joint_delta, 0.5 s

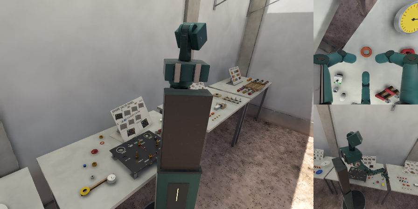R joints 17 31 61 -14 -55 -157, 586 -180 56, 0 0 -100, -81 58 0, 46, tips 0 -31 136, 27 16 136, -27 15 136. Torso joints 771. Base. Camera -803 160 899, 91 -4 -42, -2 -100 4

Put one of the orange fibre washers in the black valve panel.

R500498504500498499500t500500500i500500500m500500500 T485 B500500500
